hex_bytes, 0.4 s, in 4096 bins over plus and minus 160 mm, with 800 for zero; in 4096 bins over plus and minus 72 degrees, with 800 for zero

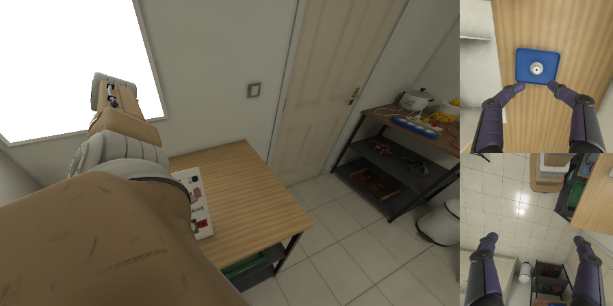R 410 162 10, 0 100 0, -54 0 84, 126, tips 0 -74 146, 0 74 147. L -423 594 516, 0 100 -1, -43 1 90, 37, tips 0 27 146, 0 -27 147. Base. Head 57 40. Camera 722, 0 65 76, 100 0 0

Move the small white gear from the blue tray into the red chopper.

8008008008008008000008008008008008008007F37F8ABE8017F7800B43800800800800800800800800800800800
